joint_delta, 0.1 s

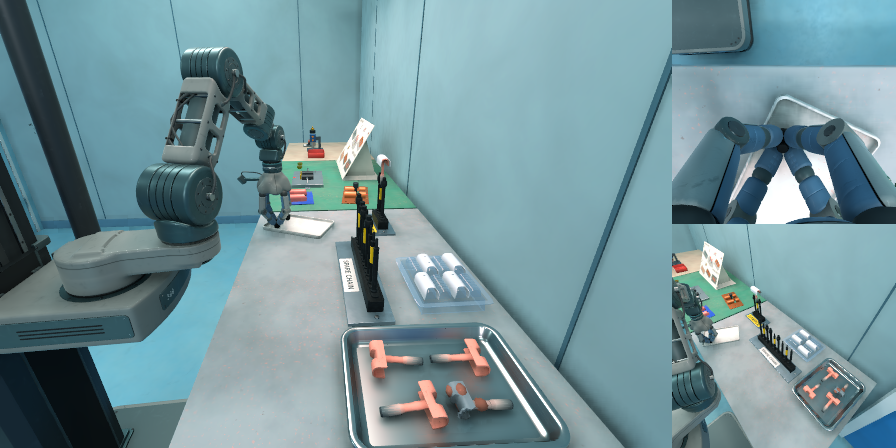R joints -6 -63 29 103 0 49 26, 370 384 37, 0 0 -100, 74 67 0, 10, tips 0 -15 157, 14 0 158, 0 14 158, -16 0 157. Torso joints 536. Base. Camera 446 -592 435, 11 91 -40, 99 -12 0

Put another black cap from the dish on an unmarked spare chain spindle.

R500500500500500500500490t500503500i495500499m500496499r504500500 B500500500
